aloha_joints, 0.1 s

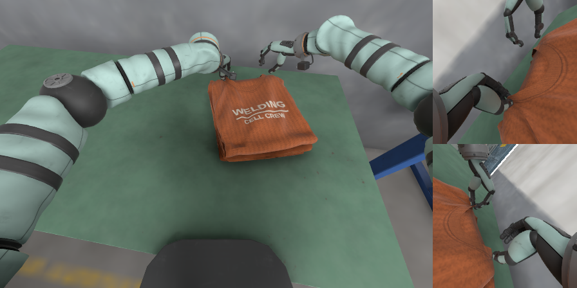R joints 88 53 -70 58 133 -45 -29, 731 -178 122, 21 23 -95, 64 70 31, 28, tips 12 19 104, 18 60 105, 3 60 105. L joints 95 27 -73 63 67 -56 63, 710 -29 90, 19 -8 -98, -92 35 -20, 0, tips 14 -37 102, 18 -46 105, 3 -45 104. Torso joints 170. Base. Head 0 45. Camera 188 -1 470, 53 0 -85, 0 -100 0
[1.655, 0.473, -1.277, 1.094, 1.172, -0.985, 1.103, 0.00, 0.014, -0.037, 0.102, 0.018, -0.046, 0.105, 0.003, -0.045, 0.104, 1.535, 0.926, -1.218, 1.017, 2.325, -0.784, -0.499, 0.35, 0.012, 0.019, 0.104, 0.018, 0.060, 0.105, 0.003, 0.060, 0.105, 0.170, 0.000, 0.000, 0.000, 0.001, 0.786]

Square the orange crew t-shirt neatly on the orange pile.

[1.655, 0.473, -1.277, 1.094, 1.172, -0.985, 1.103, 0.00, 0.015, -0.046, 0.098, 0.017, -0.037, 0.101, 0.004, -0.042, 0.103, 1.518, 0.922, -1.204, 1.015, 2.330, -0.782, -0.526, 0.36, 0.013, 0.019, 0.104, 0.018, 0.060, 0.105, 0.003, 0.060, 0.105, 0.170, 0.000, 0.000, 0.000, 0.001, 0.784]
